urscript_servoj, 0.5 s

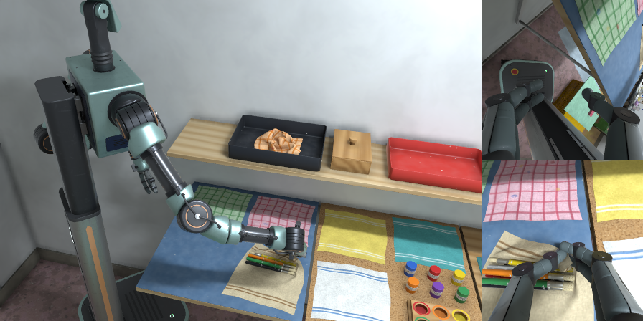R joints 11 42 56 81 -67 7, 505 -489 841, 40 44 -80, 73 -68 -1, 0, tips 0 -3 142, 12 4 144, -12 8 146. L joints -48 -6 126 31 -74 80, 187 92 834, 14 -54 -83, 1 -84 55, 59, tips 0 39 146, 12 -38 146, -12 -38 146. Torso joints 810. Base. Camera -217 -1330 1975, 42 71 -56, 87 -49 2
servoj([0.1871, 0.7394, 0.9706, 1.4123, -1.1641, 0.1208]) # right
rq_move(255) # right
set_thumb([0.000, -0.003, 0.142]) # right
set_index([0.012, 0.004, 0.144]) # right
set_middle([-0.012, 0.008, 0.146]) # right
servoj([-0.8440, -0.1131, 2.1987, 0.5336, -1.2840, 1.3990]) # left
rq_move(135) # left
set_thumb([0.000, 0.039, 0.146]) # left
set_index([0.012, -0.038, 0.146]) # left
set_middle([-0.012, -0.038, 0.146]) # left
set_torso([0.810])
set_base([0.000, 0.000, 0.0000])

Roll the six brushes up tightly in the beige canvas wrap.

servoj([0.2099, 0.7560, 0.7136, 1.7708, -1.1987, -0.2392]) # right
set_thumb([0.000, 0.006, 0.138]) # right
set_index([0.012, -0.002, 0.142]) # right
set_middle([-0.012, -0.002, 0.141]) # right
servoj([-0.8447, -0.1109, 2.1988, 0.5355, -1.2826, 1.3998]) # left
set_base([0.000, 0.000, -0.0007])
